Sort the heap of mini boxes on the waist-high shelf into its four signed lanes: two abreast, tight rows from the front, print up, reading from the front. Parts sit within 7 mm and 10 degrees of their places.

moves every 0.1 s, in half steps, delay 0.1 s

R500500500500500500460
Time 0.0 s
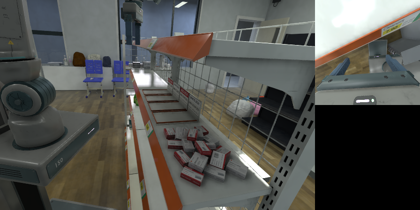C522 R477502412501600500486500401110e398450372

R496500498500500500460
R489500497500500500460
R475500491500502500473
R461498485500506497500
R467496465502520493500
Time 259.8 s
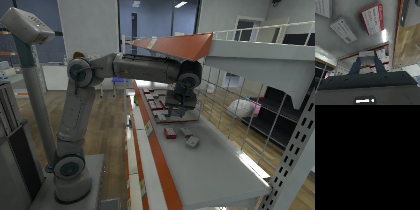C522 R522571402495586551400493502039e437526383

R476502628502488496500
R476504628502488496500
R476502628500488497500
R476502628500488494500e499506537
R479504628500488494500
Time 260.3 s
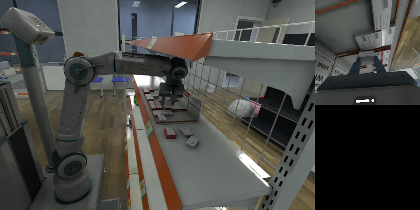C522 R516571432493586550400496492039e435526387

R477504627502488496500
R479502617502488496500
R482502600500490497500
R486500577500492497500
R490500548
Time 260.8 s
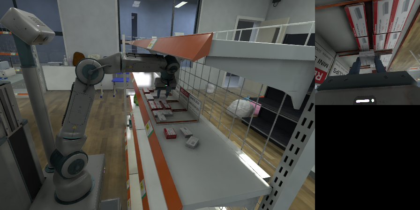C522 R511572463491587549402500482039e437529398

R494500525501498499500
R498500510
hold
hold
hold
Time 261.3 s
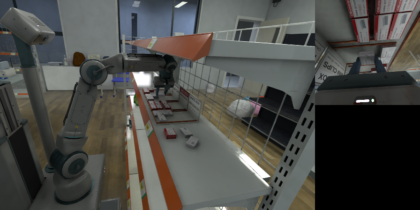C522 R510572470490587549402501480039e438530401

hold
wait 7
R493498498
R487498495497500500500
R485496495
R487498495497498500500
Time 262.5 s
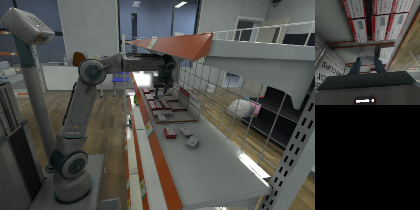C522 R508572469491587548402501480039e437529400

R492504497
R496510498
R500514500
R499516501
R498514507
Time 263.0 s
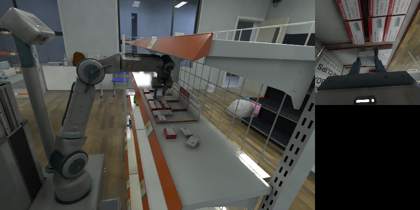C522 R507574469490588547402500479039e436529399

R498512510
R498510507
R500510503
R500508500
R500508500
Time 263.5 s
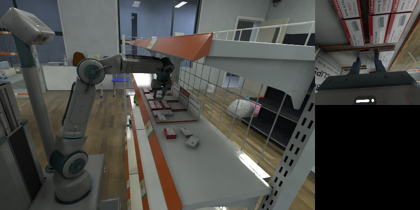C522 R507577470490588547402500479039e436529400

R499506499
R499504496
hold
hold
R500500500
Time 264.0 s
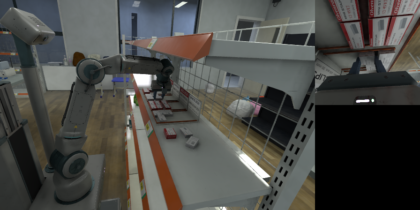C522 R507579470490588547402500479039e435529399

hold
R500500500500500500510
R500500500500500500506
hold
hold
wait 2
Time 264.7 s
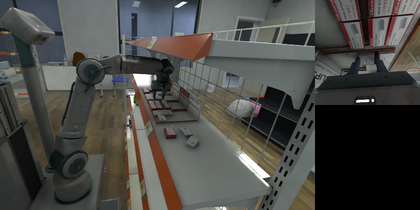C522 R507579470490588547402500479045e435529399

R500484500
R500470497
R503462489499502493500
R506466472496504484500
R514476439491508470500
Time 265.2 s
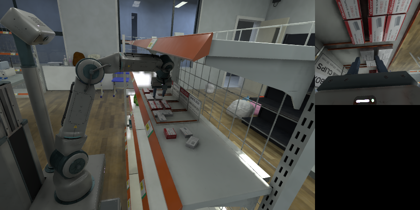C522 R507573469493588547402503480045e435529399

R522488407485512456500
R524494377480514447500
R526494359476514449500
R526496351468512458500
R523496351465512470500
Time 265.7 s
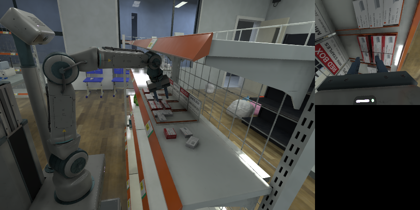C522 R512570441532589531408538486045e421523378

R520498350464510479500
R519496346462510489500e477502456
R516500346460512496500
R515502348459512503500
R509506347456512517500
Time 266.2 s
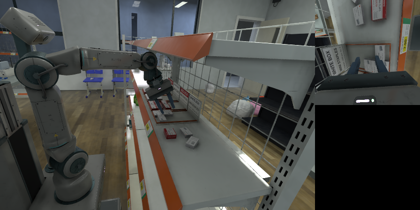C522 R517570402545589499412544481045e413523364

R506508356454512533500
R500510384459512544500
R496508418468512547500
R494504453478510538500
R495502477487506524500
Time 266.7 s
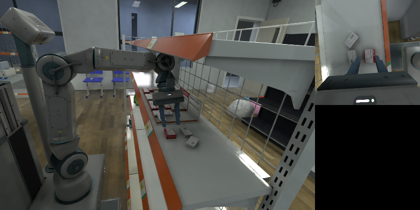C522 R517572373515593466402508480045e421523375

hold
R500500497
hold
hold
R500500500500500500505
hold
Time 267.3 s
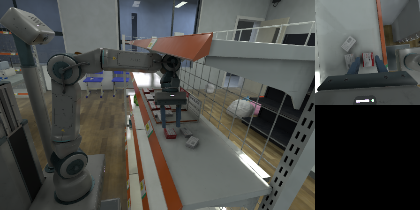C522 R517572371508592462402501482047e426524379

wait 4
R499504499
R499510499500502500500
R499518499
R500526500
R499528499
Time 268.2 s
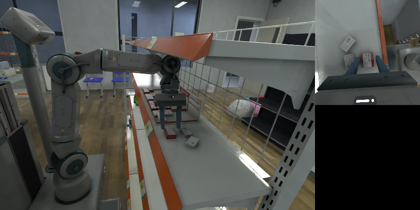C522 R517574371507592462402501483050e426524379

R499528499
R500520500
R500512500
R500506500
hold
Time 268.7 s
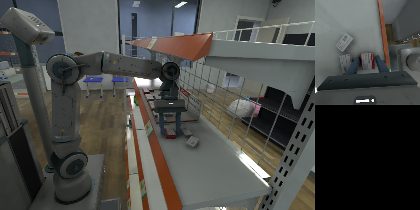C522 R517579371507592462402501483050e425524379

hold
hold
R500500500500500500479
hold
hold
hold
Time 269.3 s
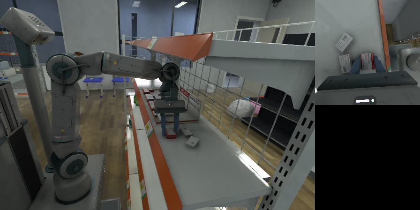C522 R517580371507592462402501483037e425524379

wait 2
R500492500
R500484503
R498472510501494499500
R500464523503484497500
R500470550509464492500
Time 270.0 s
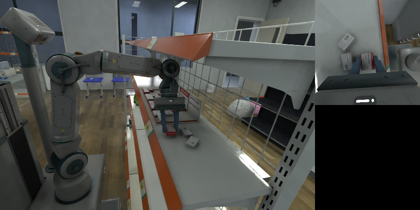C522 R516575373510593464403502478037e424523378

R500482578512442486500
R498486605508422479500
R496486623505412476500
R493488637499406479500e474504453
R490492640490404484500e492502472
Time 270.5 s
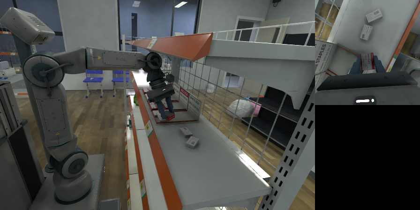C522 R516571396540590483432516428037e415523369

R487496640485406490500e507500499
R484498640480408494500e515498522
R484498640477408497500
R481498640476408495500
R481498640475410494500
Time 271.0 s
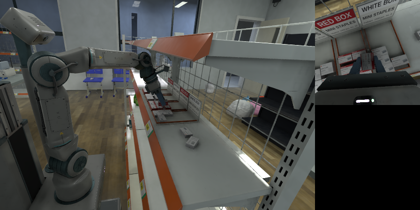C522 R513570432550587507509503400037e416523369

R480498638478410491500
R480498638479408490500
R480498635479408490500
R479498637479408490500
R476500637483408494500
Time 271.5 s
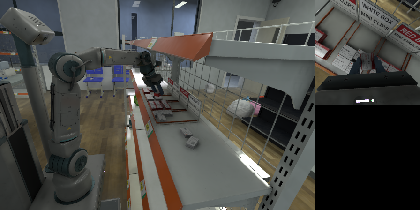C522 R507569468542587527577482439037e421524386

R475504627486410508500
R472508615488414522500
R477512591494426531500
R479512565499444531500e573552577
R488508537502466523500
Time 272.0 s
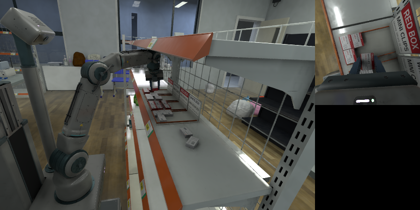C522 R501571497505593537599491508037e436533411

R491506520501482513500
R497500506500492506500
hold
hold
hold
